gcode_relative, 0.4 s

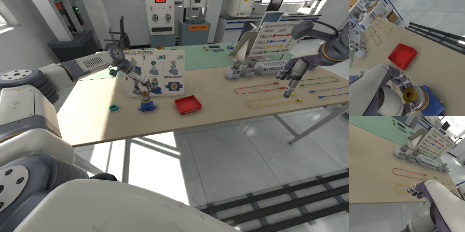R 593 -195 1138, 0 0 -100, 100 0 0, 96, tips 15 -12 123, 21 106 124, 4 106 125, -13 107 122, -28 104 102. L 571 402 948, 0 1 -100, -36 93 1, 23, tips 15 -29 124, 23 -67 125, 6 -66 124, -10 -40 63, -21 -39 57. Head 22 49. Camera 123 30 1372, 61 25 -75, 37 -93 0

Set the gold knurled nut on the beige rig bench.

T1 G91 G1 X-0.1 Y-0.1 Z0.0
T2 G91 G1 X-0.3 Y-0.2 Z0.2 A0.0 B-0.2 C37.2 S8.3
T2 M100 (thumb) -0.9 11.5 6.3
T2 M100 (index) 0.1 -4.0 1.8
T2 M100 (middle) 0.5 -4.1 2.7
T2 M100 (ring) 0.2 0.1 -4.5
T2 M100 (little) 0.5 -0.1 -2.4
